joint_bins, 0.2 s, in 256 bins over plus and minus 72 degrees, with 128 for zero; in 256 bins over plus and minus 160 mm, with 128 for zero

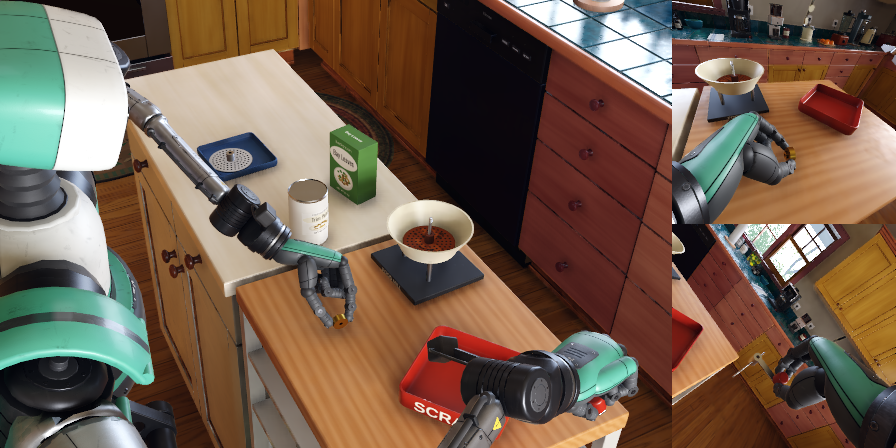R joints 80 72 -71 110 62 -38 13, 594 -252 197, 44 0 -90, 78 50 38, 10, tips 14 33 124, 23 59 126, 5 56 125, -10 43 56, -22 41 51. L joints 75 79 -105 133 9 -26 122, 410 125 30, 9 -68 -73, -99 -12 -1, 8, tips 15 -31 124, 15 -63 126, 7 -45 63, -10 -43 56, -22 -41 51. Torso joints 264. Base. Camera 136 -771 922, 23 76 -61, 96 -29 0

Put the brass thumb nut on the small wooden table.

128 128 128 128 128 128 128 0 128 128 128 128 128 128 128 128 128 128 128 128 128 128 128 115 130 136 124 103 139 153 0 128 128 128 128 128 128 128 128 128 128 128 128 128 128 128 128 128 128 128
